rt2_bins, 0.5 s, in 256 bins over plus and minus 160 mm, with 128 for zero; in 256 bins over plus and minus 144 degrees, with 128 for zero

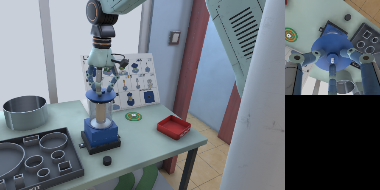R 502 173 227, 0 0 -100, -5 100 0, 40, tips 0 -28 146, 24 14 147, -24 14 146. Camera -107 358 503, 79 -46 -41, -46 -88 10

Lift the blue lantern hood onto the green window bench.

0 128 128 124 128 128 128 183 128 128 128 128 128 128 128 128 128
